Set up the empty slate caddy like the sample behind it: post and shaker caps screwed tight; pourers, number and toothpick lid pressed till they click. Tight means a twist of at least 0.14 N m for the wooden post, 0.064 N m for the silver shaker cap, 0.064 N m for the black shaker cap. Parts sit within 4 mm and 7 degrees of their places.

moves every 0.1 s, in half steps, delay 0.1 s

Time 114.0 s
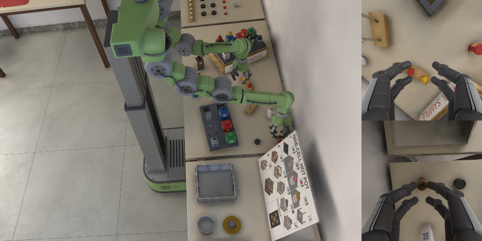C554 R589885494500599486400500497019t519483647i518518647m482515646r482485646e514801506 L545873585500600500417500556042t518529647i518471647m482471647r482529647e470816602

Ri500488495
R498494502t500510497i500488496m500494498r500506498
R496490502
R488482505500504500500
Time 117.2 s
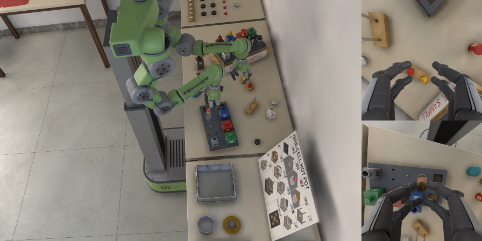C554 R501866533487599496471500596017t519484646i518517646m482507643r482493643e440820505 L545873585500600500417500556042t518529647i518471647m482471647r482529647e470817602

R498502500
hold
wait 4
R498502502498500502500
R496504504496500502500
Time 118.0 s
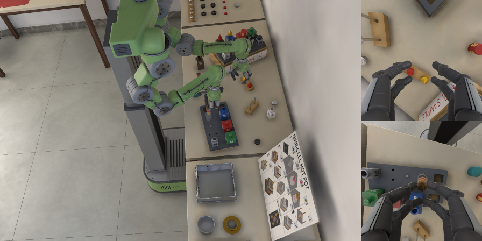C554 R501866533487599496471500596017t519484646i518517646m482507643r482493643e440820505 L545873585500600500417500556042t518529647i518471647m482471647r482529647e470817602

R498510504
R498516500e500502500
R498526500e496502500
R498534500e496504498
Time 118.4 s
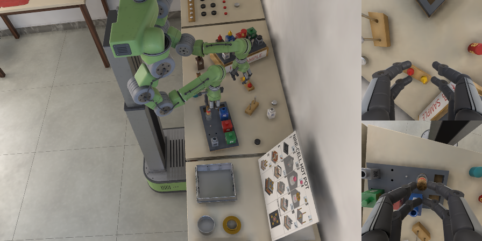C554 R501869533486599494471501596017t519484646i518517646m482507643r482493643e441821505 L545873585500600500417500556042t518529647i518471647m482471647r482529647e470817602

R498538500
R498536500
R498530500
R498524500
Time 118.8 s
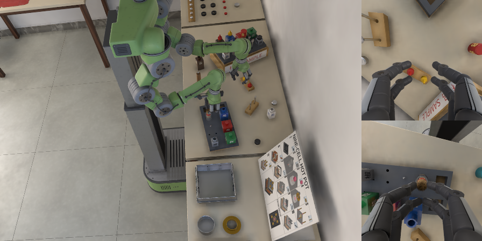C554 R501877533486599494471501596017t519484646i518517646m482507643r482493643e440823505 L545873585500600500417500556042t518529647i518471647m482471647r482529647e470817602

R498516500
R498510500
R498506500500500500500
hold
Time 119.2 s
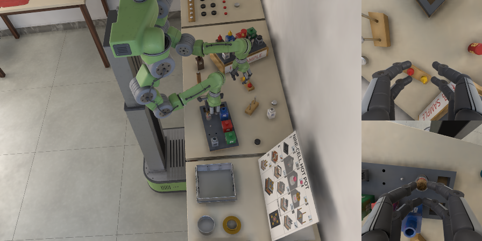C554 R501881533486599495471501596017t519484646i518517646m482507643r482493643e439824505 L545873585500600500417500556042t518529647i518471647m482471647r482529647e470817602

hold
hold
Rt500505498i500493498m500499500r500501500 L498496500
R498500500500498500500t500499500i500499500m500499500r500501500 L498492502
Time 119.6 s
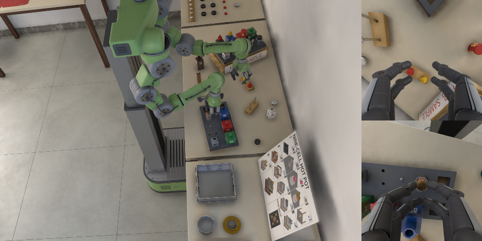C554 R501881533486599495471501596017t519484646i518517647m482507643r482493643e440824505 L545873585500600500417500556042t518529647i518471647m482471647r482529647e470817602

Ri500501500m500501500r500499500 L500488510500498500500
R498498500t500498500i500502500m500502500r500498500 L501486522500494500500
R500488500t500498500i500503500m500503500r500497500 L503494554500484500500
R504474502498498498500t500497500i500503500m500503500r500497500 L506504584500476500500
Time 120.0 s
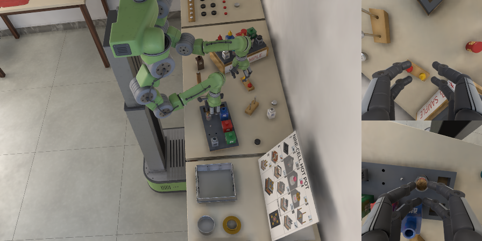C554 R501881533486599494470501596022t519482647i518519647m482508643r482492643e440824505 L546871588500600500416500554042t518529647i518471647m482471647r482529647e470816603

R518456503498490500500t500492500i500508500m500512502r500487502 L506508594500474502500
R534440504500480500500t500489500i500511500m500518503r500481503 L504508586500476500500
R554434504500468500500i500509500m500517503r500482503 L505506566500482500500
R572438505500458500500m500512502 L502504546502486500500
